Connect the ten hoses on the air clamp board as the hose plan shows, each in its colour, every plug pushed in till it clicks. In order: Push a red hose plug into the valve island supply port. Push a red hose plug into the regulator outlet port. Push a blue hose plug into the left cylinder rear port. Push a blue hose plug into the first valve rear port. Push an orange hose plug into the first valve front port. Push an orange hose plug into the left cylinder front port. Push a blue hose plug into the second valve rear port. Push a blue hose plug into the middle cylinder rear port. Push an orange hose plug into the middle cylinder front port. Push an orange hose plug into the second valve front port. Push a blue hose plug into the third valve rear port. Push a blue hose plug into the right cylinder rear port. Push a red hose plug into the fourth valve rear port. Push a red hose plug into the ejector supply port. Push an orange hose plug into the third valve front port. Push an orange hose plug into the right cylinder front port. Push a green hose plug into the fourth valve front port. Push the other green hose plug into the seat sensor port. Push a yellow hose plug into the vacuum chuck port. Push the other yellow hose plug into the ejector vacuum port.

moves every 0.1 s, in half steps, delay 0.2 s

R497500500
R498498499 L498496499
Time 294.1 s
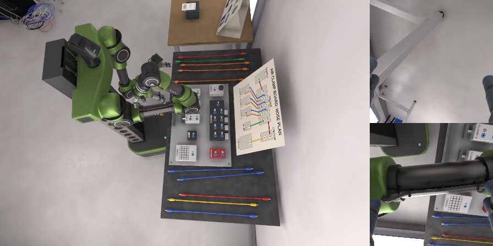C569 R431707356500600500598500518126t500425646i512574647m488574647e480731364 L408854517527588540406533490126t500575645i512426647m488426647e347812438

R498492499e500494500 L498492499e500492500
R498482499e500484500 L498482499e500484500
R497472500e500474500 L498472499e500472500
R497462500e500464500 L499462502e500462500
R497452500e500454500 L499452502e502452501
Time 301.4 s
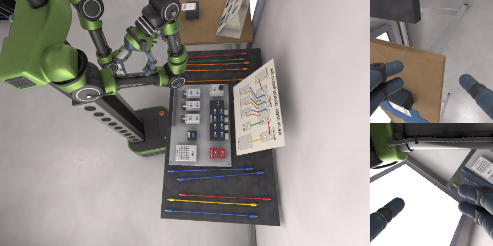C569 R441638352460575448568562538051t500465634i512533635m488533635e462689381 L425770516542585532410537520055t500537636i512465636m488465636e349733443

R546544502452456539500t500510497i500490497m500490497 L548488489502528497500t500489496i500510497m500510497
R548546504452456539500t500506499i500494499m500494499 L548488486504528495500t500490498i500506499m500506499
R549546505452456536500t500505500i500495500m500495500 L549486485504528495500t500494499i500506499m500506499
R551548506452454536500t500501499i500499500m500499500 L548486484504526495500t500498499i500502499m500502499
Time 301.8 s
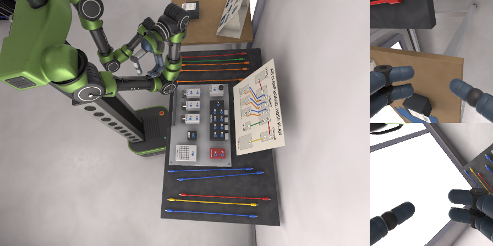C569 R449644352462549422543585531031t500476629i512524630m488524630e446707382 L433768514548584526414538535031t500524630i512476631m488476631e351734446

R551550509452454534500t500506498i500496499m500496499 L547486481502526497500t500495497i500505498m500505498
R553554510452452534500t500502499i500499500m500499500 L547486481502526497500t500498499i500501500m500501500
R553556513453452532500t500507497i500495498m500495498 L547486478502526497500t500493498i500505499m500505499
R552558514453450532500t500501500i500499500m500499500 L547486478502526497500t500500502i500501501m500501501
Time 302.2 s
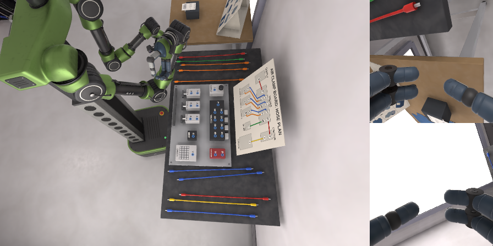C569 R458652354477519404520597514024t500480628i512521630m488521630e429721377 L441766512553582520421539547024t500520628i512479630m488479630e353735449

R552560517454448530500t500505498i500496499m500496499 L545486477502526497500t500497499i500503499m500503499
R549562518454448530500t500497502i500501501m500501501 L544484476500524497500t500503502i500499501m500499501
R548564519455448529500 L543486473500524497500
R548564519457446530500 L542486472500524497500
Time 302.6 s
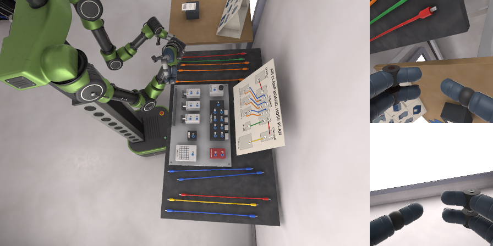C569 R466659356500495400504600495018t500483627i512518629m488518629e412731368 L448765509556582515428539557020t500518628i512481630m488481630e356735451

R547566521459446531500t500498501i500501501m500501501 L541486469501522498500
R544566521459446531500 L540484468501522498500
R541568522459446531500 L540484465498520499500
R537568521459444534500 L538484464498520499500
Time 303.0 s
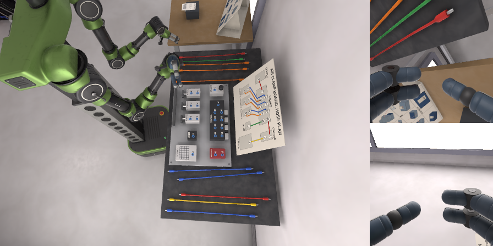C569 R475669360531474409492595471024t500479629i512520631m488520631e395735355 L455763504558581508436540565023t500521630i512480631m488480631e359736453

R534568521460444535500 L536484462496520499500
R531566519462446536500 L533484460496518499500
R527562518464450538500 L530484460494516501500
R523556513465454539500 L526486459494514501500
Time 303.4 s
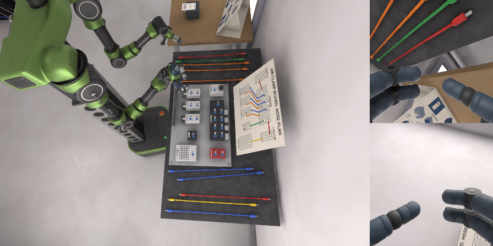C569 R482680364562465430488584447024t500479629i512520631m488520631e379735343 L461760498559581500443541571023t500521630i512480631m488480631e362736455

R517546508469462537500 L521488463493512502500
R512536501473472532500 L515490467493510502500
R506524499483482522500
R501512498
